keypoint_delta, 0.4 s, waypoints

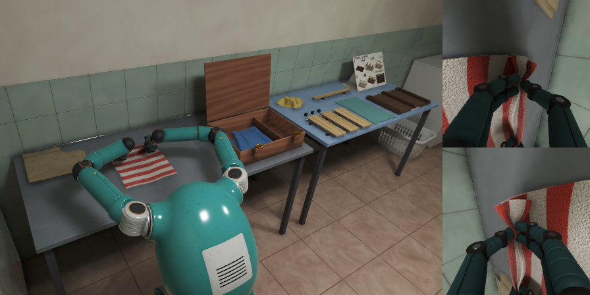R -339 1105 1617, -39 70 60, 38 71 -59, 0, tips 0 -11 145, 12 6 146, -12 6 146. L -478 1107 1524, -39 70 59, -38 -71 59, 1, tips 0 16 145, 12 -1 145, -12 -3 145. Base. Camera 1153, 4 55 83, 100 -8 0

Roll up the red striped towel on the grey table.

R497510506499493506498494507t500527484i500480489m500480489 L497510506499499500496493506t500473486i500518490m500517491 B499500500
